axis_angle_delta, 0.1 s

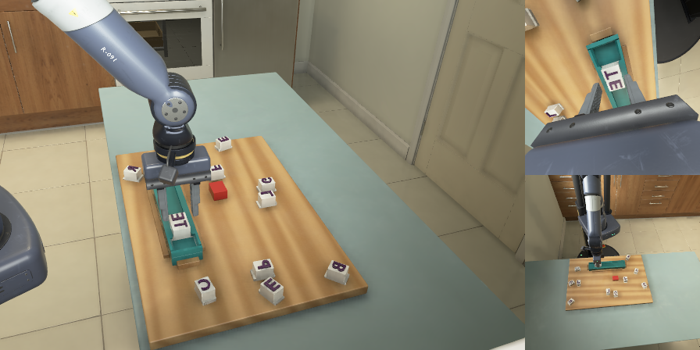R 388 -153 88, 1 0 -100, -91 41 -1, 44. Base. Camera 25 -729 623, 59 59 -56, 73 -68 5

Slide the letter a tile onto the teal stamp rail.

position: 2.3 3.2 0.3; rotation: 0.00 0.02 -1.00 3.0
base: 0.0 0.0 0.0
